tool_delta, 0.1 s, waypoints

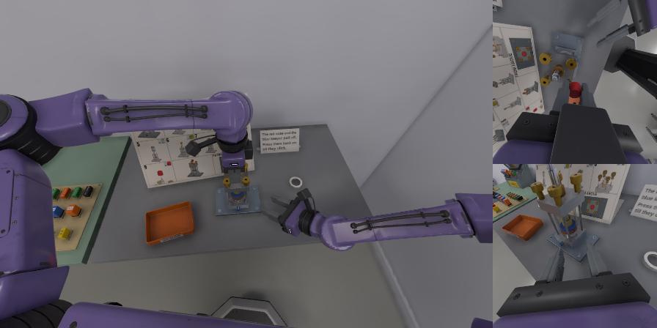R 74 584 299, -68 45 58, 64 -1 76, 44. L -32 457 327, 0 100 1, 10 1 -100, 23. Base. Head 6 51. Camera 681, 0 78 62, 100 0 0

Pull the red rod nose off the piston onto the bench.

R500500500501499499500 L494554555498500501477 B500500500 E499499
